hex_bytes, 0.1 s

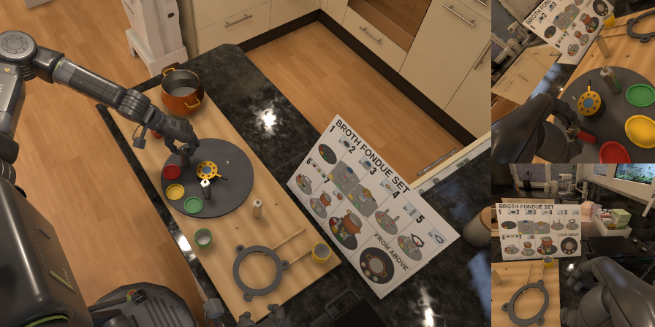R 34 845 172, -7 85 53, 99 0 14, 35, tips 15 21 124, 24 71 125, 6 72 125, -10 40 66, -22 39 60. L -182 972 663, -1 100 0, -100 -1 -5, 17, tips 14 -31 123, 23 -63 125, 6 -62 124, -10 -41 57, -22 -41 52. Base. Camera 1074, 0 84 54, 100 0 0

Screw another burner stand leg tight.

800805802800800800A268008008008008008008008008008008008008008008007FE7FF8067F87F595EF988008008008008008008008008007FC7F07F8800800800800800800
